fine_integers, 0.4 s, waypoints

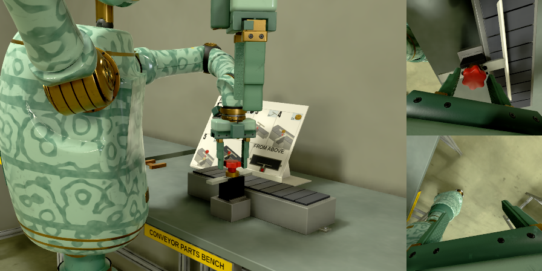R 322 -498 390, 0 0 -100, 0 -100 0, 110. L 362 156 144, 1 0 -100, 97 24 1, 55. Base. Camera 260 -1065 442, 2 98 -18, 100 -2 2
32209,-49778,38968,31411,10,10,11000,36187,15644,14386,19318,24675,24,5473,0,0,0

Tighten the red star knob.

32209,-49781,38978,31406,9,15,11000,36187,15644,14386,6803,30560,-38,5473,-1,1,-2
